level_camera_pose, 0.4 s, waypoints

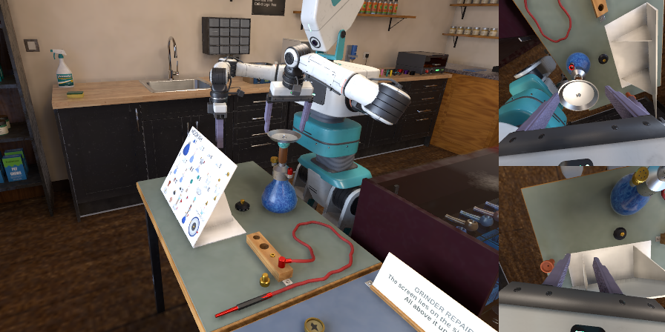R -105 470 1248, 0 100 0, 16 0 -99, 56. L 133 349 1088, -4 95 31, -99 1 -16, 114. Base. Camera 687, 1 42 91, 100 -3 0
R474618562500600500516500401056 L533587522496595531401501484114 B500500500

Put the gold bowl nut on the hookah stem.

L528595497497597525414510450044 B500500499
